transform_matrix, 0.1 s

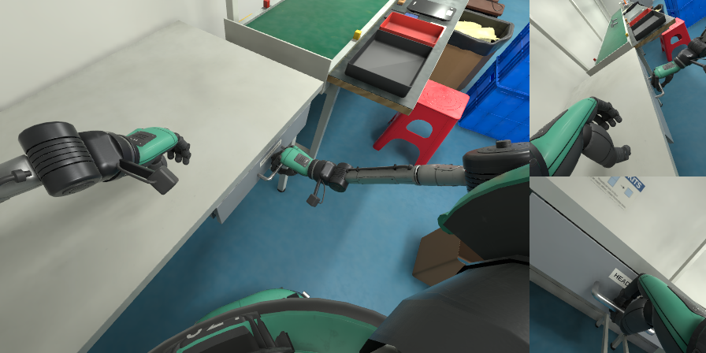R 511 -230 671, 46 34 -82, 67 48 57, 0, tips 13 38 123, 21 45 123, 5 46 122, -12 44 120, -28 51 109. L 420 34 906, 7 -5 -100, -80 60 -9, 43, tips 15 -18 124, 21 -75 125, 4 -76 126, -12 -76 122, -28 -78 109. Base. Head -20 52. Camera 113 -28 1306, 50 -21 -84, -34 -94 3
right matrix: -0.585 0.669 0.459 0.511 0.811 0.479 0.336 -0.230 0.005 0.568 -0.823 0.671; gripper: 0.000; thumb: 0.013 0.038 0.123; index: 0.021 0.045 0.123; middle: 0.005 0.046 0.122; ring: -0.012 0.044 0.120; little: -0.028 0.051 0.109
left matrix: -0.598 -0.798 0.074 0.420 -0.801 0.596 -0.048 0.034 -0.006 -0.088 -0.996 0.906; gripper: 0.043; thumb: 0.015 -0.018 0.124; index: 0.021 -0.075 0.125; middle: 0.004 -0.076 0.126; ring: -0.012 -0.076 0.122; little: -0.028 -0.078 0.109
base: 0.000 0.000 0.000
head: -0.352 0.902

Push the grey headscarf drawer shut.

right matrix: -0.584 0.666 0.463 0.523 0.812 0.475 0.340 -0.220 0.006 0.575 -0.818 0.676; thumb: 0.019 0.068 0.109; index: 0.019 0.033 0.117; middle: 0.005 0.043 0.121; little: -0.028 0.049 0.108
left matrix: -0.598 -0.798 0.074 0.420 -0.801 0.596 -0.049 0.035 -0.005 -0.088 -0.996 0.906; middle: 0.004 -0.076 0.125
